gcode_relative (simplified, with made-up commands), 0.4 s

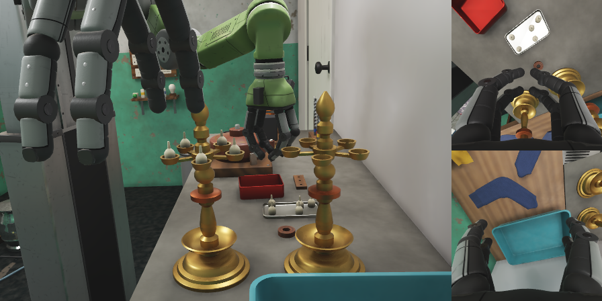R 385 -512 342, 0 0 -100, 0 100 0, 126, tips 18 -74 147, 18 74 147, -18 74 147, -18 -74 147. L 373 12 164, 0 0 -100, 94 -34 0, 8, tips 19 13 146, 18 -12 146, -18 -12 146, -18 12 146. Base. Camera 540 -766 391, -31 91 -27, 95 31 -6

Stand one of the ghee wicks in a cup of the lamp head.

T2 G91 G1 X-13.1 Y23.2 Z-71.2 A0.3 B-0.2 C4.5 S12.6
